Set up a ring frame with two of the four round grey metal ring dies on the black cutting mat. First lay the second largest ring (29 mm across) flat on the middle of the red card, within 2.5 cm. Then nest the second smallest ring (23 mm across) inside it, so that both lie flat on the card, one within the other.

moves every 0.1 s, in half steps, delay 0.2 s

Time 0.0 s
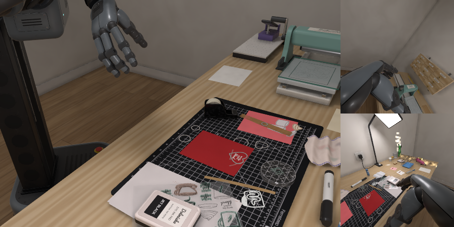C532 R478560413557582492480505402096t517487622i529606624m506607625r482607621e382539397 L513512541565535432430491429096t517513622i529394624m506393625r482393621e433520634

hold
Rm500498500
Rm500481499r501490501
Rm500456486r504458495
Ri500499500m500444464r505437468
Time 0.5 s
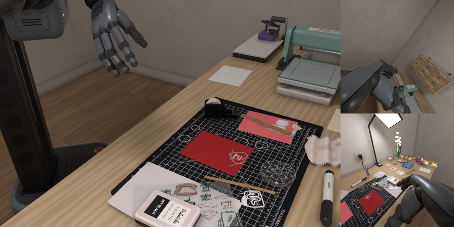C532 R478560413557582492480505402096t517487622i529606624m506606625r482607621e382539397 L513512541565535432430491429096t517513622i529394624m506393625r482393621e433520633

Rm500458457r504448448
Rm500481468r501476454
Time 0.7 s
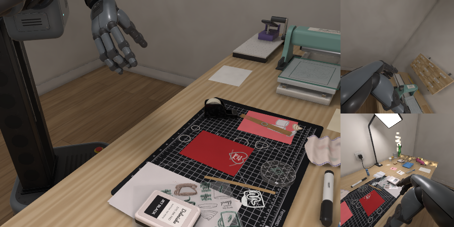C532 R478560413557582492480505402086t517487622i529606624m506574618r485579620e382539397 L513512541565535432430491429096t517513622i529394624m506393625r482393621e433520634

Rr500496476
Rm500498493r500500492
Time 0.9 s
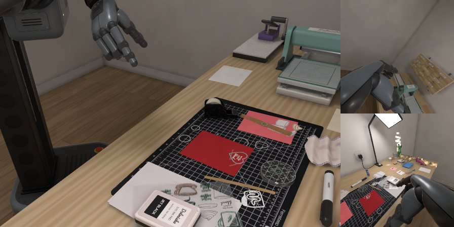C532 R478560413557582492480505402072t517487622i529605624m506546586r487541582e382539397 L513512541565535432430491429096t517513622i529394624m506393625r482393621e433520634

Rm500500496
R506504499501502503500m500500497
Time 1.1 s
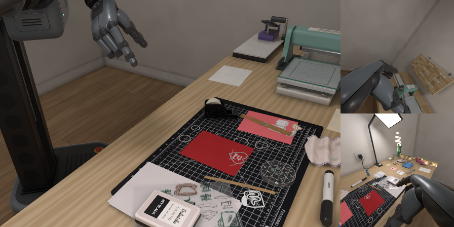C532 R478560413557582492480505402071t517487622i529605624m506544579r487540569e382539397 L513512541565535432430491429096t517513622i529394624m506393625r482393621e433520634

R515514496499504509500
R529528489497506512500
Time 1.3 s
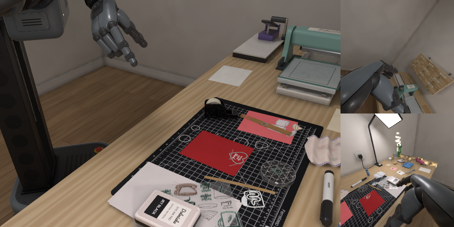C532 R478560413557582492480505402071t517487622i529605624m506544576r487540567e382539397 L513512541565535432430491429096t517513622i529394624m506393625r482393621e433520634

R544542484497508515500
R553552483498508518500
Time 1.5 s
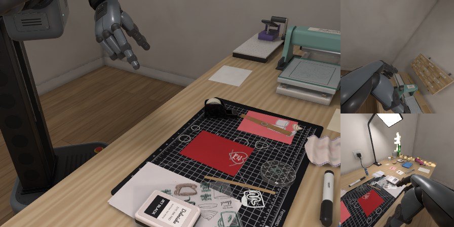C532 R480563412554584491478503402071t517487622i529605624m506544575r487540567e385537396 L513512541565535432430491429096t517513622i529394624m506393625r482393621e433520634

R557560480497510519500
R557564480497510519500
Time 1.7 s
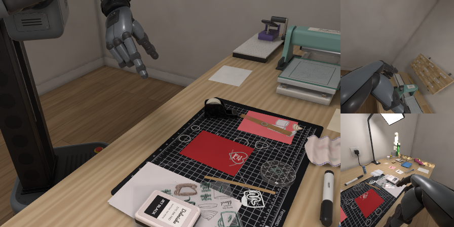C532 R486568410548587488475501403071t517487622i529605624m506544575r487540567e392533395 L513512541565535432430491429096t517513622i529394624m506393625r482393621e433520634

R554564481498508518500
R544562484497506515500
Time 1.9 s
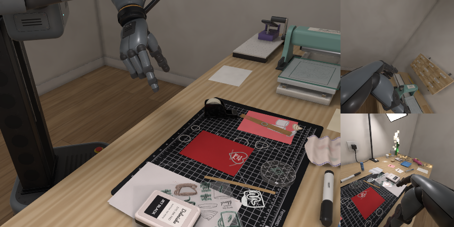C532 R492575408541590485471497404071t517487622i529605624m506544575r487540567e402527395 L513512541565535432430491429096t517513622i529394624m506393625r482393621e433520634

R531556490498506513500
R516538494499504509500
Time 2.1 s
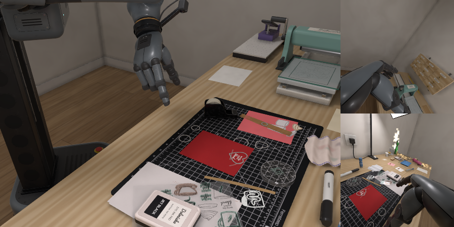C532 R497582406534592483468494405071t517487622i529605624m506544575r487540567e412520397 L514512541565535432430491429096t517513622i529394624m506393625r482393621e433520633

R507514497
R500502500500500500500
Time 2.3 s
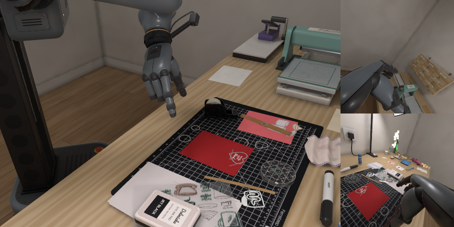C532 R500588405529594481466492406071t517487622i529605624m506544575r487540567e421512401 L514512541565535432430491429096t517513622i529394624m506393625r482393621e433520633

hold
hold
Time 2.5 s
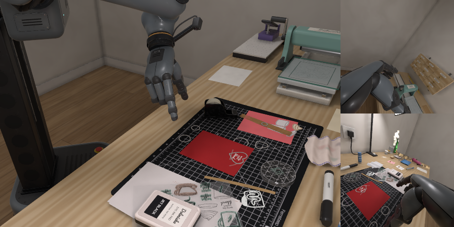C532 R500589404529594481466491406071t517487622i529605624m506544575r487540567e423510403 L514512541565535432430491429096t517513622i529394624m506393625r482393621e433520633

hold
hold
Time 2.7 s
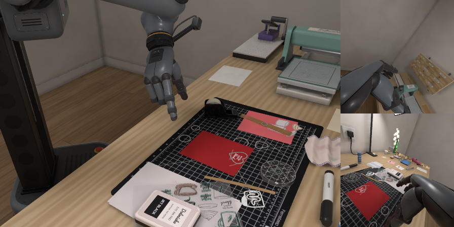C532 R500589404529594481466491406071t517487622i529605624m506544575r487540567e424510403 L513512541565535432430491429096t517513622i529394624m506393625r482393621e433520633

R500500500502500501500i500499501
R501512498504502505500t500506502i499489502
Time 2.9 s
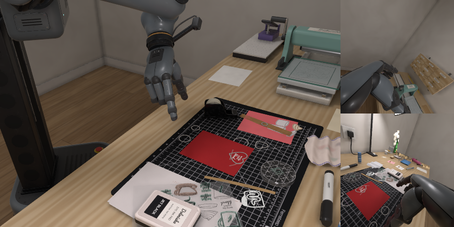C532 R500589404529594481466491406071t517487622i529605624m506544575r487540567e423510403 L514512541564535432430491429096t517513622i529394624m506393625r482393621e433520633

R505524496507502512500t500511502i498483500
R509532494510502517500t500512502i499486499e539472529
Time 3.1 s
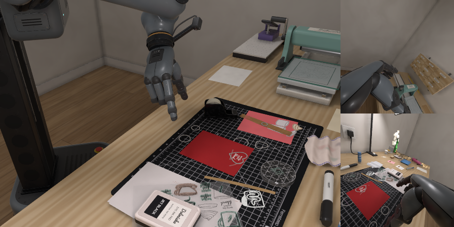C532 R500590404528594482466492406071t517487622i529605624m506544575r487540567e423510403 L513512541565535432430491429096t517513622i529394624m506393625r482393621e433520633

R510534492511504519500t500511499i499490492e546466539
R511534491513504521500t500510494i499490486e550468544
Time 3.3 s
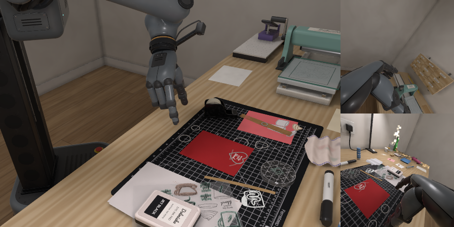C532 R500593404523596484466493406056t517495624i528591625m506544575r487540567e426508405 L513512541565535432430491429096t517513622i529394624m506393625r482393621e433520634

R511534491513504521500t500509490i499489486e550480544
R511536491514504519500t500512485i499490491e547494537
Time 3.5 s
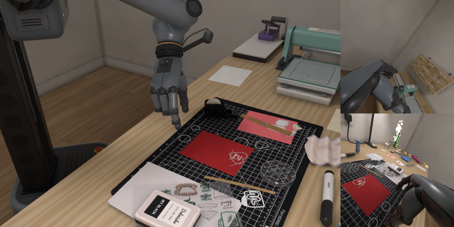C532 R501597403515598488464494407046t517502624i527585620m506544575r487540567e432504409 L514512541565535432430491429096t517513622i529394624m506393625r482393621e433520633

R511538491512502518500t500511488i500497497
R507538493508502513500t500511493i500496500
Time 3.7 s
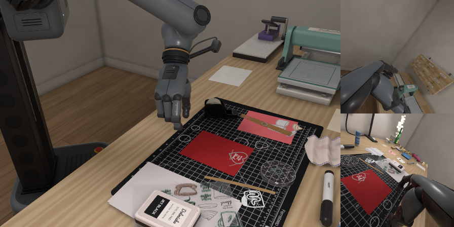C532 R502601402507599493463496407035t517508617i527577610m506544575r487540567e438502414 L513512541565535432430491429096t517513622i529394624m506393625r482393621e433520633

R505536496505502506500t500500501i500497499r500500499
R501524498t500504500i499490498m500500497r500500497
